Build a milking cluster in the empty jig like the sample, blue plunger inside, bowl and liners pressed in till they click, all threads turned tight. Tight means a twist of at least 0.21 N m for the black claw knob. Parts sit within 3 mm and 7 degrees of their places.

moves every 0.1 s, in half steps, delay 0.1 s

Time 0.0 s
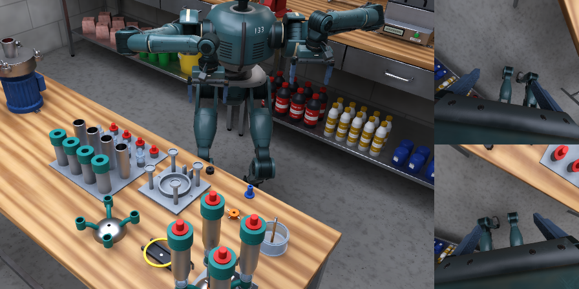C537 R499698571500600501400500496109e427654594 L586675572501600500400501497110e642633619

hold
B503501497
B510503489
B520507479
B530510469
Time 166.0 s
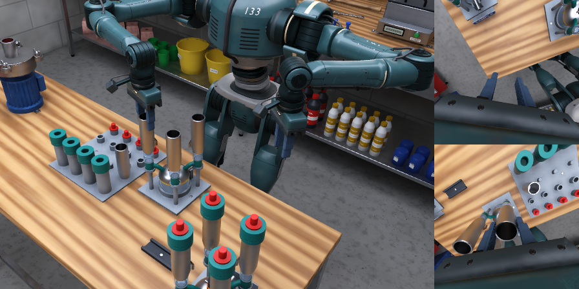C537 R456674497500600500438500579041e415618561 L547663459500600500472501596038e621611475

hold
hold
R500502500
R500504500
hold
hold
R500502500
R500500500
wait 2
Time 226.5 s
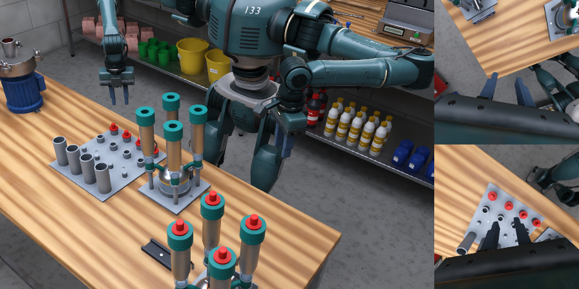C537 R420702563501600500599499514031e409619633 L547663460500600500472501596038e621610475

R456586538e500506500
R467576526
R481560518
R492534509
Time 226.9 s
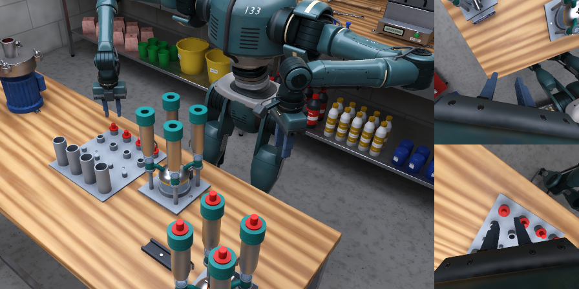C537 R412719570501600500599499514031e408621632 L547663460500600500472501596038e621610475

hold
hold
hold
hold
R500514500
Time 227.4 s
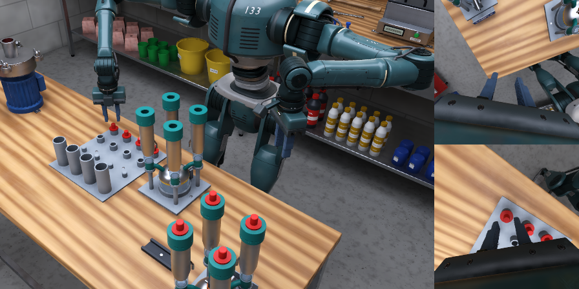C537 R411722571501600500599499514031e408621632 L547663460500600500472501596038e621610475

R500530500
R500536500
R500534500e497518487
R500520500
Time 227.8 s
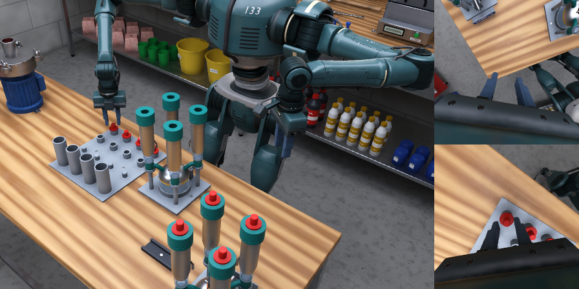C537 R411727571501600500599499513031e407623628 L547663460500600500472501596038e621610475

R500506500
hold
R500500500500500500468
hold
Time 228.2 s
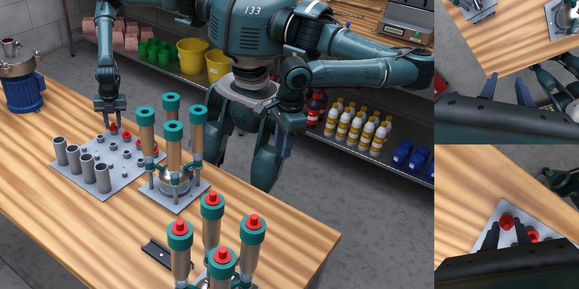C537 R411730571501600500599499513031e407625628 L547663460500600500472501596038e621610475

hold
hold
hold
hold
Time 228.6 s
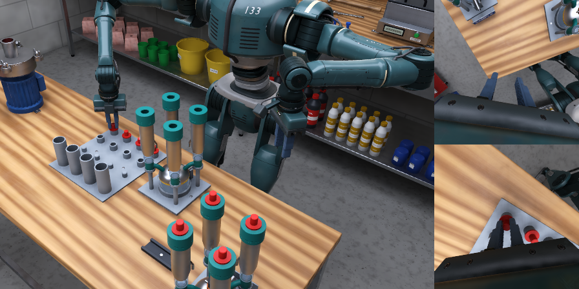C537 R411730571501600500599499513014e407625628 L547663460500600500472501596038e621610475

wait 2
R500474500
R500444497
R510420487
R518408475
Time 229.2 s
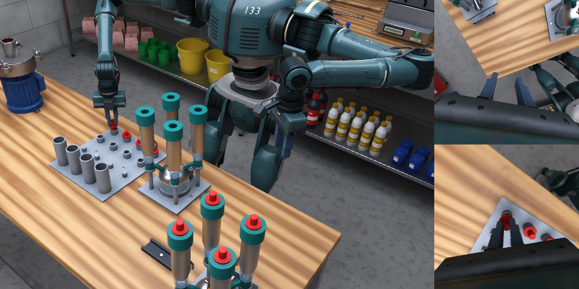C537 R411722571500600500599500513014e409622633 L547663460500600500472501596038e621610475

R525406464
R532410457
R537414450
R540416447e482480458
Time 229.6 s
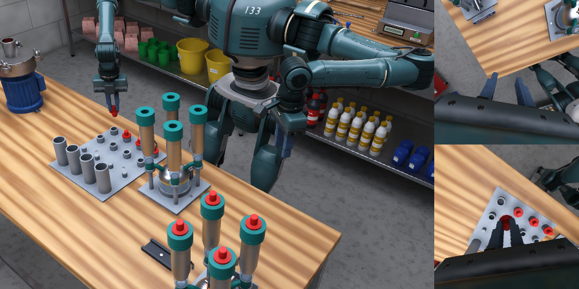C537 R417701562500600500599500514014e408619632 L547663460500600500472501596038e621610475

R540420445
R541422442
R544426439
R545428438
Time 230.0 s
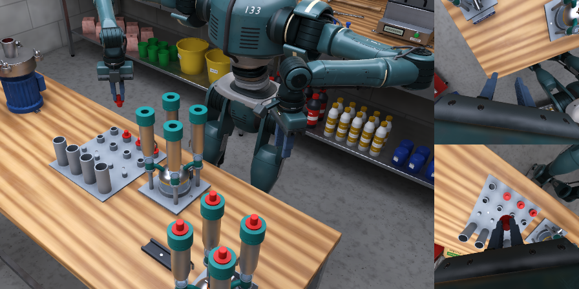C537 R425686552500600500599500514014e405615623 L547663460500600499472501596038e621610474

R547430437
R547432434
R549436430
R551438429e509458408
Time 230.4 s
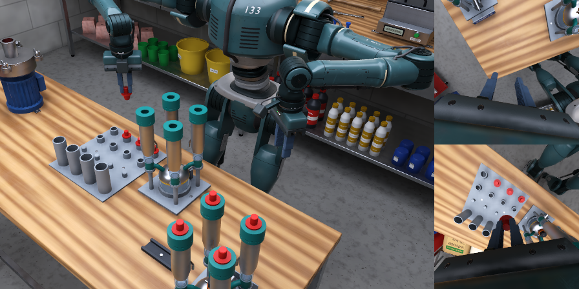C537 R437668536500600500599500514014e403607601 L547663460500600499472501596038e621610474

R552442427
R554446426500500500500
R554450426
R555454422
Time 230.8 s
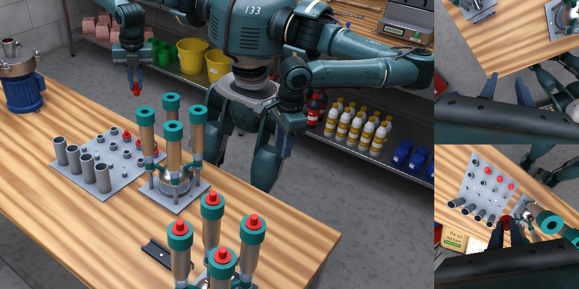C537 R449656520500600501599500514014e408599580 L547663460500600499472501596038e621610474

R556460419
R557466418
R559474417
R560482416e561482420
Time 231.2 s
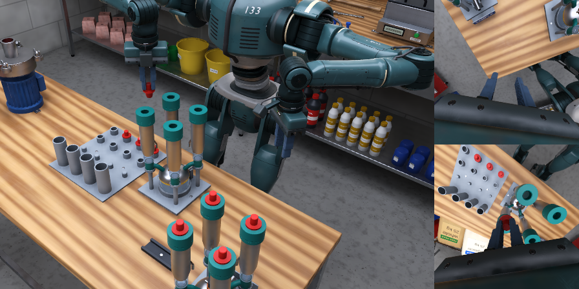C537 R461647502500600501599499514014e419595561 L547663460500600499472501596038e621610474

R560494416
R559508420
R545526438
R527534457
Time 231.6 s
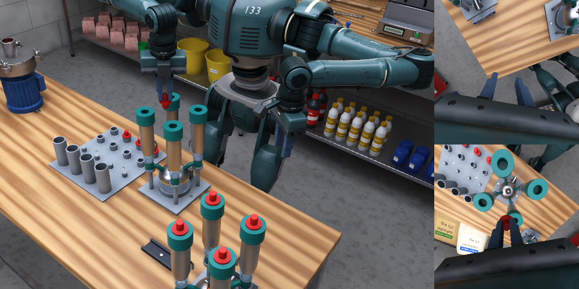C537 R473646487501600501599499514014e430594548 L547663460500600499472501596038e621610474

R512524480
hold
R498502501
hold
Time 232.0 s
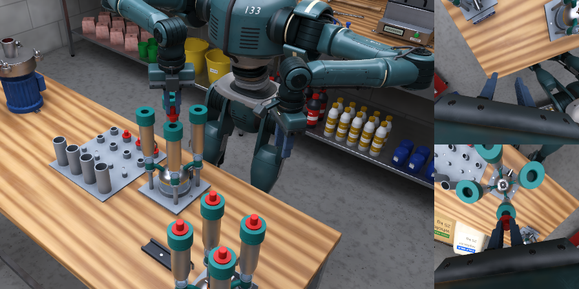C537 R477651481500600501599499514014e434596543 L547663460500600500472501596038e621610474

hold
R500500500
R500506500
R498516501
R498526501
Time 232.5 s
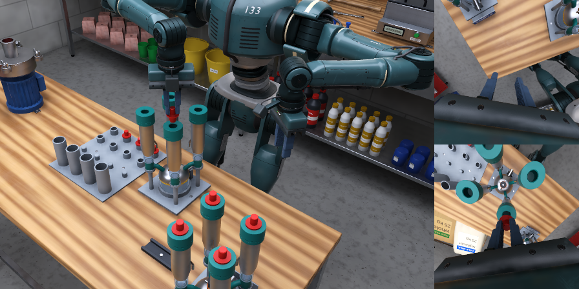C537 R477652481500600501599500514014e434597543 L547663460500600500472501596038e621610475

R500528500
R500528500
R500528500
R500526500
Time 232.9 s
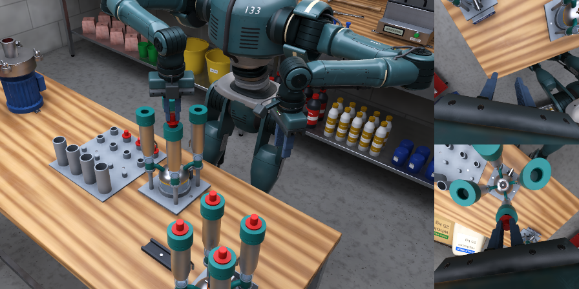C537 R477658481500600501599500514014e433600543 L547663460500600500472501596038e621610475

R500524500
R500520503
hold
R500516500
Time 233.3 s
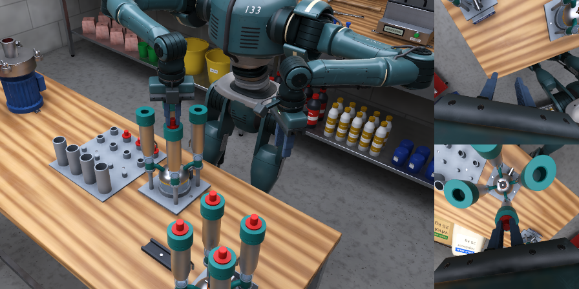C537 R477660481500600500599500513014e433601543 L547663460500600499472501596038e621610475

R499506498
R500502500
hold
hold
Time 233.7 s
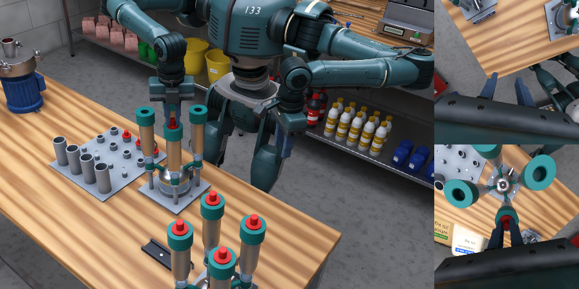C537 R477660481500600500599500513014e433601543 L547663460500600500472501596038e621610475

R500500500502500499512
hold
R500500500
hold
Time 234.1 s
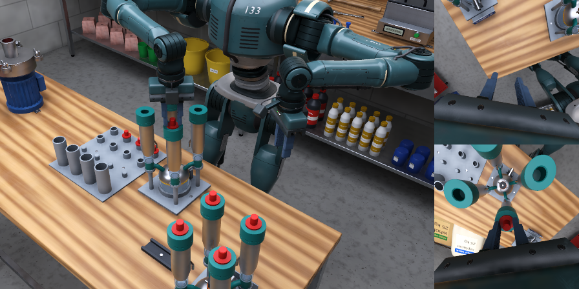C537 R477660481501600501599499514026e433601543 L547663460500600500472501596038e621610475

R500496500
R498478501
R497458505
R483454527
R467466552
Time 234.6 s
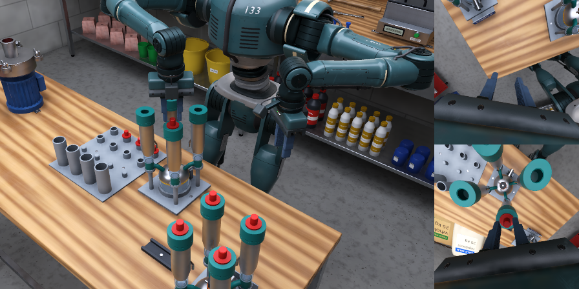C537 R477655482501600501599499514026e433599544 L547663459500600500472501596038e621610475

R454484570
R447502581500500500500
R445516585
R445526585
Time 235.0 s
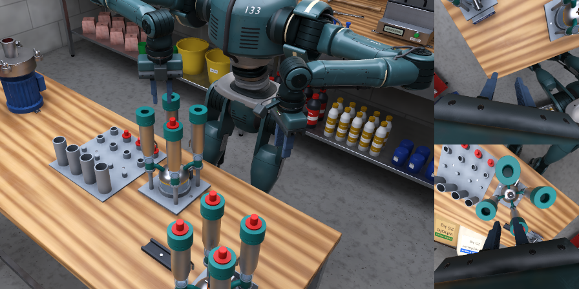C537 R467651496501600501599499513026e421596556 L547663460500600500472500596038e621610475

R447534584e450512584
R447538581500500500503
R449542580
R450548578502500499503
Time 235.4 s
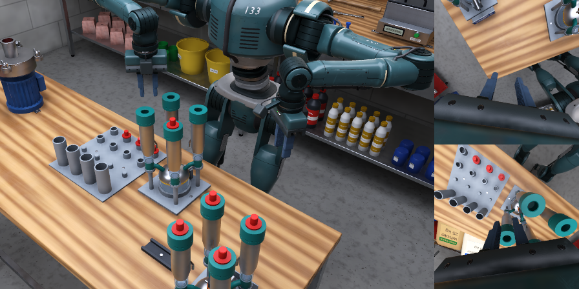C537 R454659516501600500599499513029e408601580 L547663460500600500472500596038e621610475

R452552577503500500500
R454556573
R455560569
R457562568
